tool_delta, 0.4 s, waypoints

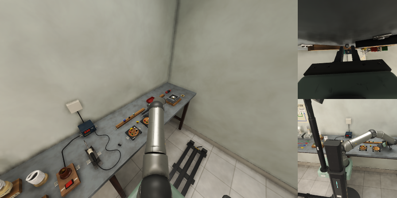R -53 701 713, -82 50 -28, 33 0 -95, 23. Base. Camera 1522, 0 58 81, 100 0 0

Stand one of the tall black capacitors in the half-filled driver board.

R503500502 B500500500
